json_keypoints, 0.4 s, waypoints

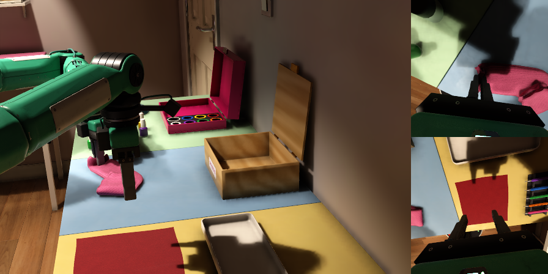R 505 -313 923, 0 0 -100, 3 -100 0, 58. L 429 166 795, 3 -6 -100, 46 -88 7, 6. Base. Camera 512 -1190 1312, 15 93 -33, 98 -17 -4
{"right": {"points": [504.7, -313.1, 1043.1, 503.9, -274.0, 923.1, 506.5, -352.2, 923.1]}, "left": {"points": [425.4, 173.6, 915.0, 435.2, 154.8, 796.2, 423.0, 177.9, 794.4]}, "base": [0.0, 0.0, 0.000]}

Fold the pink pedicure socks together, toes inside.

{"right": {"points": [505.1, -312.6, 1042.9, 504.3, -273.7, 922.9, 506.8, -351.9, 923.0]}, "left": {"points": [437.5, 152.7, 949.5, 445.8, 137.3, 830.0, 433.5, 160.7, 829.1]}}
